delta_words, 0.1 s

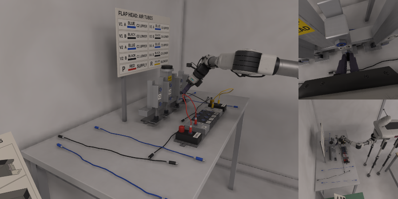R 215 306 1216, -50 81 30, 52 0 85, 10. Base. Camera 1300, 0 28 96, 100 -1 0

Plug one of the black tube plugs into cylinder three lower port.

R left 8 away 5 tipleft 1 close 10 B500500500
